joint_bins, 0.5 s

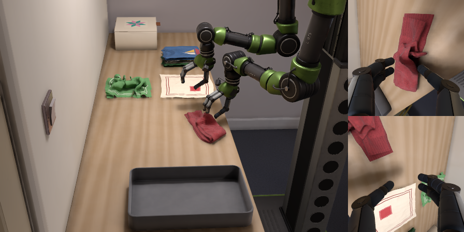R joints 2 -15 118 -1 -111 -3, 420 -235 127, 52 0 -85, 85 1 52, 50, tips 0 -34 145, 12 33 146, -12 33 146. L joints -63 1 89 0 -90 86, 339 -90 60, 59 25 -77, -70 -31 -64, 49, tips 0 34 146, 12 -32 147, -12 -33 147. Torso joints 747. Base. Camera 612 1371 914, -7 -86 -51, -100 7 1

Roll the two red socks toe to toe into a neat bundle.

128 128 128 128 128 128 103 128 128 128 128 128 128 128 128 128 180 99 189 166 86 25 102 128 128 128 128 128 128 128 128 128 128 128 128 128
